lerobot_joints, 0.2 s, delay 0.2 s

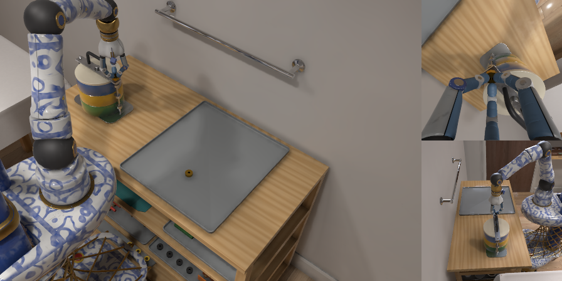R joints -45 23 -20 97 9 61 -92, 463 224 208, 1 1 -100, -39 92 1, 11, tips 0 -14 146, 12 5 146, -11 7 146. Torso joints 464. Base. Camera -299 -773 1121, 57 41 -71, 63 -78 5
{"j1.pos": -44.7, "j2.pos": 22.7, "j3.pos": -20.3, "j4.pos": 97.3, "j5.pos": 9.2, "j6.pos": 60.9, "j7.pos": -91.8, "grip.pos": 8, "thumb_x.pos": 0.0, "thumb_y.pos": -13.9, "thumb_z.pos": 146.4, "index_x.pos": 12.1, "index_y.pos": 5.2, "index_z.pos": 145.8, "middle_x.pos": -11.2, "middle_y.pos": 7.1, "middle_z.pos": 146.0, "t1.pos": 463.8, "forward.pos": 0.0, "left.pos": 0.0, "turn_left.pos": 0.0}

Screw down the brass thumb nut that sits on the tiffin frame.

{"j1.pos": -52.5, "j2.pos": 24.5, "j3.pos": -30.4, "j4.pos": 97.5, "j5.pos": 13.8, "j6.pos": 61.2, "j7.pos": -39.6, "grip.pos": 9, "thumb_x.pos": 0.0, "thumb_y.pos": -13.6, "thumb_z.pos": 146.0, "index_x.pos": 11.9, "index_y.pos": 9.2, "index_z.pos": 147.8, "middle_x.pos": -13.7, "middle_y.pos": 6.3, "middle_z.pos": 147.2, "t1.pos": 463.3, "forward.pos": 0.0, "left.pos": 0.1, "turn_left.pos": 0.0}
